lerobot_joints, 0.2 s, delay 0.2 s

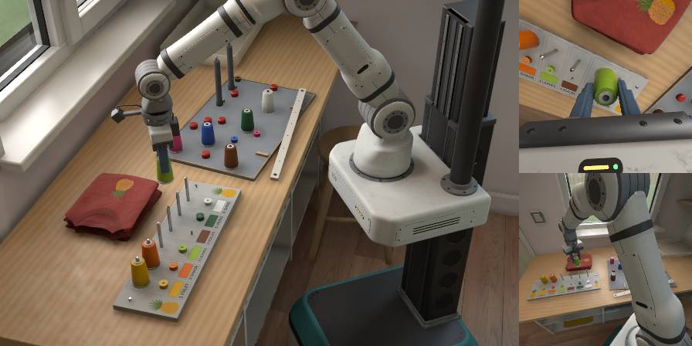R joints 5 28 95 0 58 -1, 611 -52 171, 0 -1 -100, -7 -100 1, 34. Torso joints 457. Base. Camera 820 1350 1176, -24 -76 -60, -95 32 -2
{"j1.pos": 5.3, "j2.pos": 28.0, "j3.pos": 94.5, "j4.pos": -0.4, "j5.pos": 57.6, "j6.pos": -1.1, "grip.pos": 31, "t1.pos": 456.6, "forward.pos": 0.0, "left.pos": 0.0, "turn_left.pos": 0.0}

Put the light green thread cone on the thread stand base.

{"j1.pos": -3.6, "j2.pos": 33.1, "j3.pos": 87.3, "j4.pos": -0.3, "j5.pos": 59.9, "j6.pos": 9.4, "grip.pos": 25, "t1.pos": 456.6, "forward.pos": 0.0, "left.pos": 0.0, "turn_left.pos": 0.0}
